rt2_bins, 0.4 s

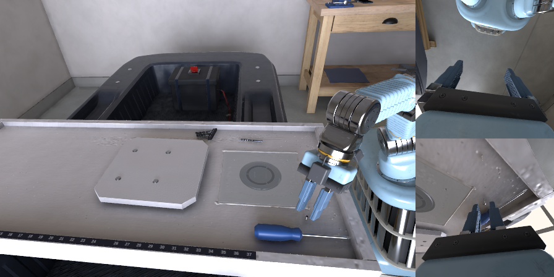R 527 -618 820, 31 -27 -91, 66 75 0, 23. L 311 -32 961, 0 0 -100, 0 100 0, 94. Camera 925 -758 1298, -80 -14 -59, -13 99 -7

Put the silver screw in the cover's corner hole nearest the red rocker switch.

0 130 126 121 128 128 128 220 128 128 128 128 128 128 0
